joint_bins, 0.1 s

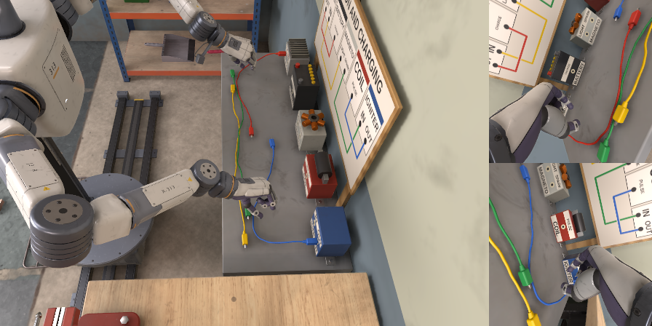R joints 104 55 -126 102 25 -39 52, 661 -320 876, 42 -38 -83, 85 49 20, 13, tips 15 27 124, 15 67 126, 7 43 74, -10 40 66, -21 39 59. L joints 104 51 -123 105 33 -43 54, 643 262 875, 34 30 -89, -87 46 -18, 13, tips 15 -27 124, 15 -67 125, 7 -44 74, -10 -40 66, -21 -39 59. Torso joints 619. Base. Camera 550 -772 1741, 6 57 -82, 100 -5 4

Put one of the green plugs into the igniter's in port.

127 116 129 129 137 102 133 34 128 128 128 128 128 128 128 128 128 128 128 128 128 128 128 127 113 129 129 135 99 136 35 128 128 128 128 128 128 128 128 128 128 128 128 128 128 128 128 128 128 128
